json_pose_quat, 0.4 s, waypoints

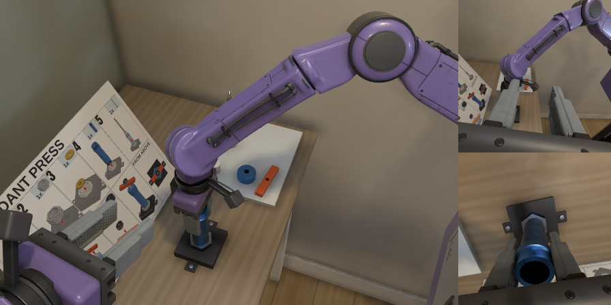R 555 -27 107, -1 0 -100, -11 99 0, 41. L 495 197 441, 0 -95 -31, -100 0 0, 42. Base. Camera 256 383 871, 32 -58 -74, -88 -48 -1
{"right": {"position": [0.555, -0.027, 0.107], "rotation": [0.003, 0.056, -0.998, -0.001], "gripper": 0.041}, "left": {"position": [0.495, 0.197, 0.441], "rotation": [0.416, 0.571, -0.572, 0.416], "gripper": 0.042}, "base": [0.000, 0.000, 0.000]}

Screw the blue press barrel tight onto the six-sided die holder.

{"right": {"rotation": [0.001, -0.295, -0.956, 0.000], "gripper": 0.036}, "left": {"position": [0.495, 0.198, 0.440], "rotation": [0.418, 0.572, -0.571, 0.414]}, "base": [0.000, 0.000, 0.001]}
